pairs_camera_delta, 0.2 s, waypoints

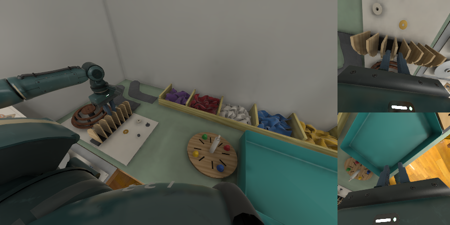R 466 125 197, -1 74 68, 56 57 -61, 24. L -293 -6 578, 0 73 68, -44 61 -66, 20. Base. Head 26 43. Camera 1327, 0 -73 -68

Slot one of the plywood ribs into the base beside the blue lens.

R: position x=+0 y=+0 z=+0 | L: position x=+0 y=+6 z=+5 | base forward=+0 left=+0 turn_left=+0.0 | head pan=-0.1 tilt=-0.2
